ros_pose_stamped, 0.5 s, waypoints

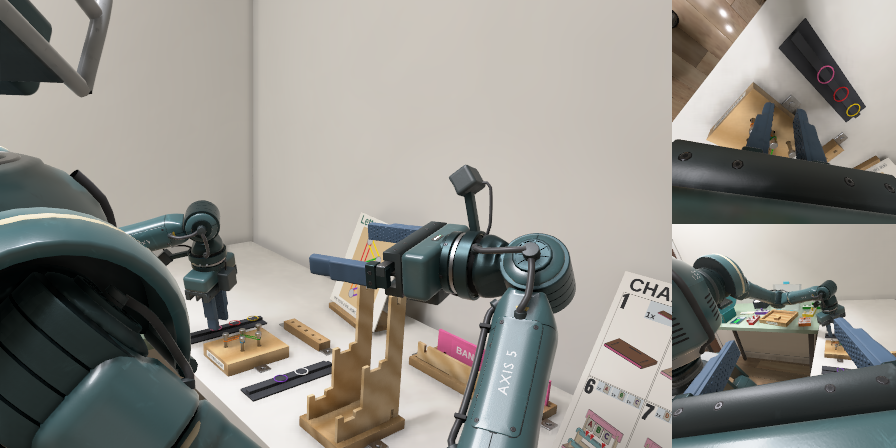R 391 -98 340, -32 95 -7, 94 32 9, 110. L 448 369 65, 18 10 -98, 82 54 21, 24. Base. Camera -9 -586 530, 59 77 -25, 80 -60 3
right_pose: {position: {x: 0.3912, y: -0.0980, z: 0.3400}, orientation: {x: -0.399, y: -0.613, z: -0.424, w: 0.534}}
right_gripper: {position: 0.1100}
left_pose: {position: {x: 0.4479, y: 0.3694, z: 0.0650}, orientation: {x: 0.473, y: 0.875, z: 0.089, w: 0.054}}
left_gripper: {position: 0.0239}
base: {forward: 0.0000, left: 0.0000, turn_left: 0.000}

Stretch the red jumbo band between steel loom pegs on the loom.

right_pose: {position: {x: 0.3912, y: -0.0979, z: 0.3409}, orientation: {x: -0.399, y: -0.613, z: -0.424, w: 0.534}}
left_pose: {position: {x: 0.4560, y: 0.3883, z: 0.0850}, orientation: {x: 0.708, y: 0.700, z: 0.086, w: 0.031}}
left_gripper: {position: 0.0072}
base: {forward: -0.0006, left: -0.0002, turn_left: 0.000}
